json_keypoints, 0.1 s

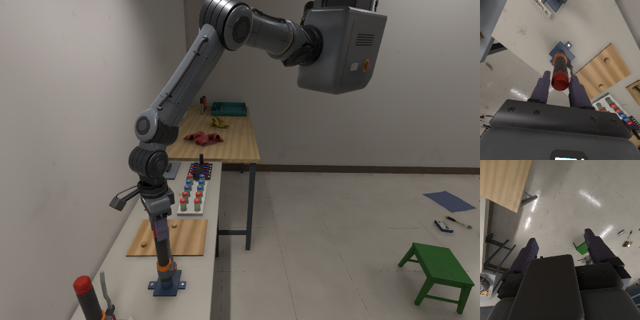R 448 -431 1351, 0 0 -100, 0 -100 0, 94. L 6 780 1009, -1 0 -100, 99 -12 -1, 38. Base. Camera -512 975 1487, 65 -61 -45, -67 -74 3
{"right": {"points": [447.9, -430.9, 1471.3, 448.0, -373.9, 1351.3, 448.0, -487.9, 1351.3]}, "left": {"points": [6.5, 780.3, 1129.0, 34.6, 777.0, 1008.8, -23.1, 783.9, 1009.2]}, "base": [0.0, 0.0, 0.000]}

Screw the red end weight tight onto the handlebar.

{"left": {"points": [6.4, 780.7, 1129.0, 33.0, 790.3, 1008.9, -21.6, 770.5, 1009.2]}, "base": [0.0, 0.1, 0.000]}
